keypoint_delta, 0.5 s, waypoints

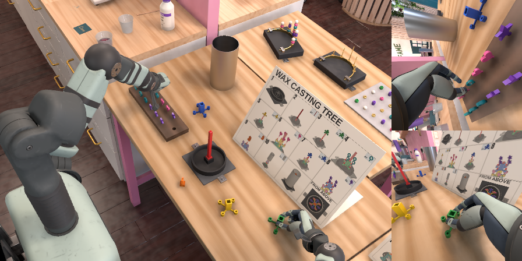R 267 1061 566, -69 61 38, 47 -1 88, 6, tips 13 25 104, 13 50 105, 5 37 61, -8 34 54. L -128 1029 1071, -33 86 38, -75 0 -66, 6, tips 12 -26 105, 13 -52 105, 5 -37 62, -8 -34 56. Base. Camera 1093, 1 76 65, 100 -1 0

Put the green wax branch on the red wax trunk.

R478461518506499514503499503t501512497i502490496m500500495r500500496 L500500500504500502497500496t500500500i500499500m500500501r500500501 B500500500
